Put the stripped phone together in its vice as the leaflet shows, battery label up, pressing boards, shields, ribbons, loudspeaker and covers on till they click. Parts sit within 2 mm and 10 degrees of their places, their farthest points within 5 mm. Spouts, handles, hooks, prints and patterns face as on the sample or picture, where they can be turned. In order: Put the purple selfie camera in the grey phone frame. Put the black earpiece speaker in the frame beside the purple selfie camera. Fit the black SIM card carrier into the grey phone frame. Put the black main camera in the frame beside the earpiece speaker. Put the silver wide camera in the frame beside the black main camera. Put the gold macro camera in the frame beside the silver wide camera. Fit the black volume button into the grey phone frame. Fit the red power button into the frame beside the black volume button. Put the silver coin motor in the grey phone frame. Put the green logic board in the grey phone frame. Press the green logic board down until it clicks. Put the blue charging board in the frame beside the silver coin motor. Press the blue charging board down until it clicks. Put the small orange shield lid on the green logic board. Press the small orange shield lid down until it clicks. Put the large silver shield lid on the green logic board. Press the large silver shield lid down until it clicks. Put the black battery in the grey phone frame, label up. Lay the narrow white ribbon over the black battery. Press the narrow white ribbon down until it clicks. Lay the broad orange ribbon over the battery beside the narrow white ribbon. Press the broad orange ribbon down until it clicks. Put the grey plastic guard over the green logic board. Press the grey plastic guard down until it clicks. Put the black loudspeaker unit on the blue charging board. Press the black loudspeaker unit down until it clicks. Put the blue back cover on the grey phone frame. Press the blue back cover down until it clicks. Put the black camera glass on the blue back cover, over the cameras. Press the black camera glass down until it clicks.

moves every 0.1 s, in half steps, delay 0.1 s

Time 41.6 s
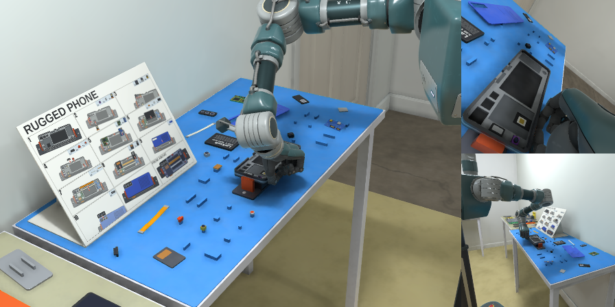C530 R523695549501600503558497581000t517540607i519552608m506543574r490540566l479539559e527613594

R507500495t501504497i501495497m500500497r500500497l500500497e498492497
R511496492t500503498i500497498
R511482492m500500497r500500497
R510472493t500503498i500497498m500500497r500500497l500500498
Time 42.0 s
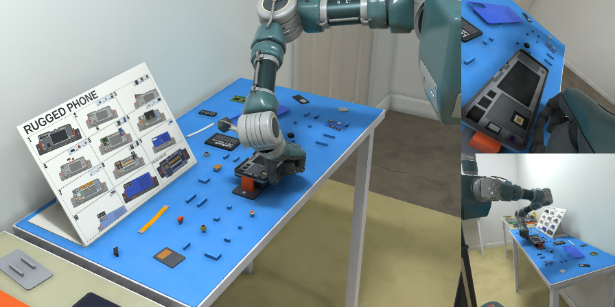C530 R524694548501600503558497582000t517540606i519551607m506543571r490540563l479539557e527612594

R505478497t501504498i501496498m500500497r500500497l501501498
Rt501505498m500500497r500500497l501501498
Rt501505497i501495497m500500497r500500497l500501498
Rt501506497m500500497r500501497l500500498
